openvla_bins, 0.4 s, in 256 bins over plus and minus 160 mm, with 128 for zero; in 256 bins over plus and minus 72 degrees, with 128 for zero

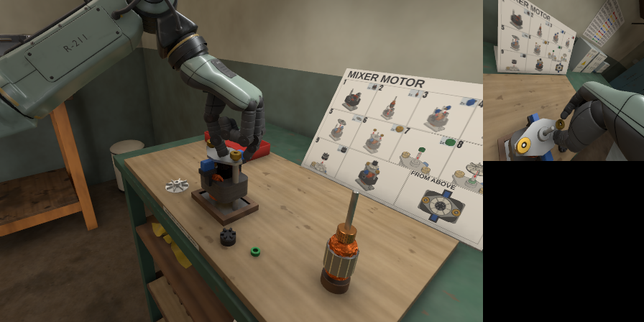R -11 -21 484, -2 90 44, 97 13 -23, 14, tips 19 33 148, 20 80 150, 8 52 89, -13 48 80. Camera 350, 2 -90 -43

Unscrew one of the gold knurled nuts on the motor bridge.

128 128 128 128 137 133 32 128 128 128 128 128 128 128 128 128 128 128 128
